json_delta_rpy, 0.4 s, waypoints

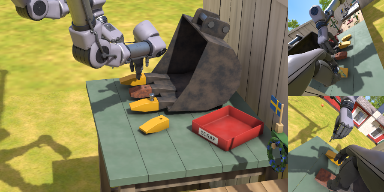R 479 -60 117, 0 0 -100, 59 81 0, 60, tips 15 10 125, 24 84 125, 5 85 125, -14 84 122, -36 85 110. L 513 102 128, 5 -13 -99, 2 99 -13, 3, tips 16 -37 124, 22 -62 126, 5 -49 124, -11 -51 122, -29 -52 110. Base. Camera -770 -1223 879, 66 60 -45, 67 -74 0

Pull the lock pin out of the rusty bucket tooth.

{"right": {"position": {"x": 0.3, "y": -0.1, "z": 0.1}, "grip": 0.63, "thumb": {"thumb_x": -0.1, "thumb_y": -0.4, "thumb_z": 0.0}, "index": {"index_x": -0.4, "index_y": 0.1, "index_z": 0.0}, "middle": {"middle_x": 0.0, "middle_y": 0.6, "middle_z": 0.2}, "ring": {"ring_x": -0.4, "ring_y": 0.5, "ring_z": 0.0}, "little": {"little_x": 0.5, "little_y": -0.1, "little_z": 0.0}}, "left": {"position": {"x": 0.1, "y": 0.1, "z": 0.3}, "rotation": {"roll": 0.0, "pitch": -0.1, "yaw": 0.0}, "grip": 0.00, "thumb": {"thumb_x": 0.2, "thumb_y": -3.3, "thumb_z": -1.0}, "index": {"index_x": 0.0, "index_y": 4.0, "index_z": -1.4}, "middle": {"middle_x": 0.0, "middle_y": -0.1, "middle_z": 0.0}, "ring": {"ring_x": -0.1, "ring_y": 0.1, "ring_z": 0.0}, "little": {"little_x": -0.2, "little_y": 0.1, "little_z": 0.0}}, "base": {"forward": 0.0, "left": 0.0, "turn_left": -1.8}}
